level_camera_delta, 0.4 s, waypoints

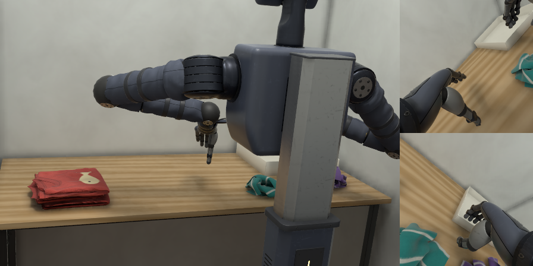R 334 473 1724, -4 99 14, -31 -14 94, 50, tips 15 14 124, 21 80 126, 4 80 126, -13 80 122, -27 82 109. L 68 473 1608, 1 98 21, -3 21 -98, 96, tips 15 12 123, 21 -105 125, 4 -106 125, -13 -107 122, -28 -103 103. Base. Camera 610, 2 24 97, 100 -7 0

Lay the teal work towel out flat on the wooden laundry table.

R507504496499507500490t500505501i500495500m500495500r500494500l500494500 L500500500t501500500i500498500m500500500r500499500l500498500
